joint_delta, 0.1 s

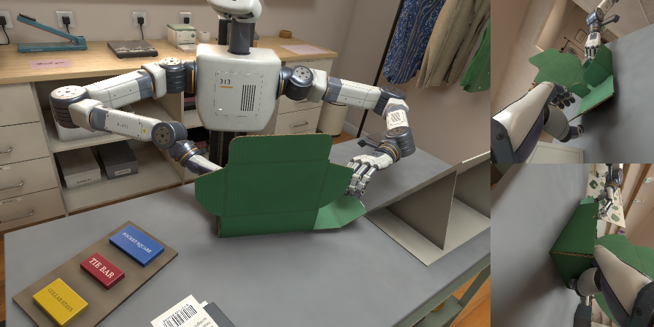R joints 81 53 -84 118 63 -35 -31, 565 -82 26, 71 8 -70, -4 100 8, 3, tips 6 40 122, 21 58 124, 4 59 124, -12 60 121, -27 61 109. L joints 60 81 -62 107 144 -35 -82, 539 275 61, 48 -39 -79, -25 80 -55, 50, tips 15 -14 124, 21 -79 125, 4 -79 125, -12 -80 122, -27 -82 109. Torso joints 553. Base. Camera 1174 -130 562, -83 15 -54, 11 99 10

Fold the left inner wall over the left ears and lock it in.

R494499493491504510486497t513532484i499485494m500493497r501496499l500500500 L535486436522486550506501t500500500i500500500m500500500l500500500 T499 B500500500
